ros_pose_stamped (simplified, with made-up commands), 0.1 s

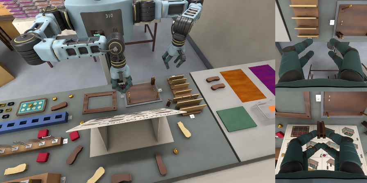R 435 48 187, 19 0 -98, -1 100 0, 12, tips 19 -13 130, 19 14 131, -19 4 127, -19 -5 127. L 312 341 179, 0 0 -100, 0 -100 0, 39, tips 19 28 131, 19 -28 131, -19 -28 131, -19 28 131. Base. Camera 809 54 691, -56 10 -82, 18 98 -1
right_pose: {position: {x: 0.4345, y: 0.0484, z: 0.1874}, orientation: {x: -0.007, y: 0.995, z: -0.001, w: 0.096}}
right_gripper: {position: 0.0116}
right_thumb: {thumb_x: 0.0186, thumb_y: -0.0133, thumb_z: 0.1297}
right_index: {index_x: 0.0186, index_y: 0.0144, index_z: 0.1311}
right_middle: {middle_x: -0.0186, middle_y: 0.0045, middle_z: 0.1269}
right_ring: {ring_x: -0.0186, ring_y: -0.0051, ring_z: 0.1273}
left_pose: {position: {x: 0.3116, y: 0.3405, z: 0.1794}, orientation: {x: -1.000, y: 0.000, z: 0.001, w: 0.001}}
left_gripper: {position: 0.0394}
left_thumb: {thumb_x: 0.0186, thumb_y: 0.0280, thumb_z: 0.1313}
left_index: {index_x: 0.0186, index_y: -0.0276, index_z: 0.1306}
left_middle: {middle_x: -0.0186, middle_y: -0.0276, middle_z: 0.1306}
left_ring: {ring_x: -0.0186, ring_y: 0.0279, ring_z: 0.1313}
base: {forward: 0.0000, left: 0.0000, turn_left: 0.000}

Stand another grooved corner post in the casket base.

right_pose: {position: {x: 0.4297, y: 0.0771, z: 0.1551}, orientation: {x: -0.002, y: 0.995, z: 0.003, w: 0.096}}
right_gripper: {position: 0.0000}
right_thumb: {thumb_x: 0.0186, thumb_y: 0.0132, thumb_z: 0.1141}
right_index: {index_x: 0.0186, index_y: -0.0274, index_z: 0.1001}
right_middle: {middle_x: -0.0186, middle_y: -0.0242, middle_z: 0.1041}
right_ring: {ring_x: -0.0186, ring_y: 0.0247, ring_z: 0.1044}
left_pose: {position: {x: 0.3117, y: 0.3402, z: 0.1796}, orientation: {x: -1.000, y: 0.000, z: 0.001, w: 0.001}}
left_thumb: {thumb_x: 0.0186, thumb_y: 0.0285, thumb_z: 0.1311}
left_index: {index_x: 0.0186, index_y: -0.0280, index_z: 0.1306}
left_middle: {middle_x: -0.0186, middle_y: -0.0280, middle_z: 0.1306}
left_ring: {ring_x: -0.0186, ring_y: 0.0278, ring_z: 0.1306}
